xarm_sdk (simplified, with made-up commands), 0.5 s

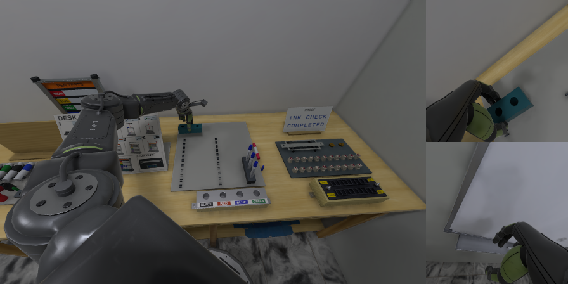R 458 -656 415, -1 -1 -100, 23 -97 1, 46, tips 15 16 124, 24 77 126, 7 77 126, -10 40 66, -22 39 60. L 539 509 84, -16 -12 -98, -77 -61 20, 36, tips 16 -21 124, 23 -72 125, 6 -72 125, -9 -41 57, -22 -41 51. Base. Head 34 48. Camera 89 45 656, 55 38 -74, 56 -83 0
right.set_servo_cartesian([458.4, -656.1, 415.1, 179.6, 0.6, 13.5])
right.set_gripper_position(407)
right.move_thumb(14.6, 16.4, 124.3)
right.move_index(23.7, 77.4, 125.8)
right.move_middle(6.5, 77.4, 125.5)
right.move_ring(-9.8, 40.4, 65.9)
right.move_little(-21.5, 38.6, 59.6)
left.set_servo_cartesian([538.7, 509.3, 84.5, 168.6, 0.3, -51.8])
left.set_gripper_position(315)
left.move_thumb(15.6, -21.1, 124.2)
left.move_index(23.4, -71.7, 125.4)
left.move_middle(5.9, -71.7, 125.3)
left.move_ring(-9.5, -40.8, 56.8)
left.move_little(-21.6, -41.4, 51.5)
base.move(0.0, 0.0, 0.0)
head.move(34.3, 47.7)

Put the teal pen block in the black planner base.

right.set_servo_cartesian([458.0, -656.3, 415.2, 179.6, 0.6, 13.5])
right.move_thumb(14.8, 16.6, 124.3)
right.move_middle(6.3, 77.1, 125.6)
right.move_little(-21.4, 38.6, 59.7)
left.set_servo_cartesian([537.5, 516.7, 217.8, 167.9, 0.9, -49.7])
left.set_gripper_position(182)
left.move_thumb(17.3, -42.2, 119.1)
left.move_index(22.3, -60.4, 123.3)
left.move_middle(6.3, -60.6, 122.1)
left.move_ring(-10.1, -43.5, 55.2)
left.move_little(-21.4, -41.6, 51.1)
base.move(-0.1, 0.2, 0.0)
